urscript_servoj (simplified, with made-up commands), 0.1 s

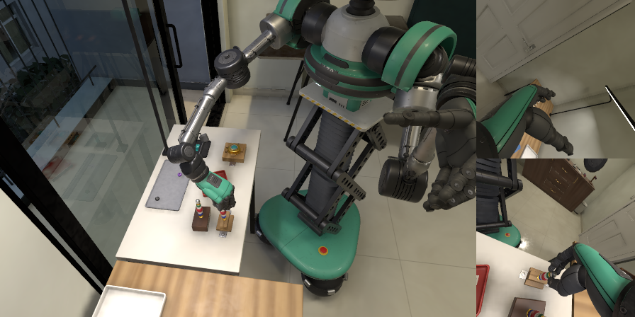R joints 75 4 -84 35 111 -80 -97, 529 2 115, 4 -4 -100, -52 85 -5, 8, tips 15 33 125, 24 55 126, 6 57 125, -10 40 66, -22 39 59. L joints 44 23 24 129 15 -94 105, 477 416 612, 95 -30 6, -30 -90 31, 96, tips 15 12 123, 21 -106 124, 4 -106 125, -13 -107 122, -28 -104 102. Torso joints 349. Camera 821 504 912, -41 -56 -72, -78 62 -4
right: servoj([1.3049, 0.0764, -1.4743, 0.6163, 1.9399, -1.3946, -1.6879])
right: rq_move(233)
right: set_thumb([0.015, 0.033, 0.125])
right: set_index([0.024, 0.055, 0.126])
right: set_middle([0.006, 0.057, 0.125])
right: set_ring([-0.010, 0.040, 0.066])
right: set_little([-0.022, 0.039, 0.059])
left: servoj([0.7656, 0.3992, 0.4184, 2.2598, 0.2549, -1.6460, 1.8374])
left: rq_move(0)
left: set_thumb([0.015, 0.012, 0.123])
left: set_index([0.021, -0.106, 0.124])
left: set_middle([0.004, -0.106, 0.125])
left: set_ring([-0.013, -0.107, 0.122])
left: set_little([-0.028, -0.104, 0.102])
set_torso([0.349])

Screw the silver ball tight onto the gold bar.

right: servoj([1.3006, 0.2076, -1.5072, 0.8390, 1.9456, -1.2280, -1.4318])
right: rq_move(255)
right: set_thumb([0.016, 0.046, 0.121])
right: set_index([0.023, 0.053, 0.124])
right: set_middle([0.006, 0.051, 0.123])
right: set_ring([-0.010, 0.040, 0.063])
right: set_little([-0.021, 0.040, 0.057])
left: servoj([0.7668, 0.3995, 0.4159, 2.2614, 0.2535, -1.6479, 1.8388])
